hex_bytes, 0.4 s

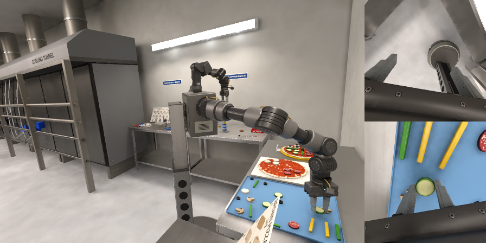R 549 582 722, 0 100 0, -100 0 7, 37. L 387 212 1763, 0 100 0, 10 0 -100, 110. Base. Camera 624, -2 20 98, 100 8 0

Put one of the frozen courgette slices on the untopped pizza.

42F82D65B800800800AE0800800800800800800000800800800
